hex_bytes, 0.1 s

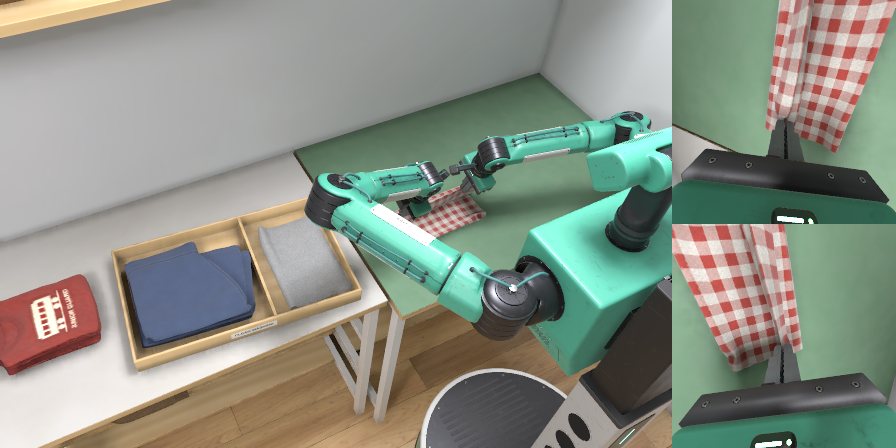R 418 1318 1260, -15 94 30, -43 -33 84, 2. L 229 1317 1159, -14 94 30, 43 33 -84, 2. Base. Camera 2166, 2 76 64, 100 -3 0

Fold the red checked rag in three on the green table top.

8007988337C47FC802FC180185F8238497FA804FC7800800800
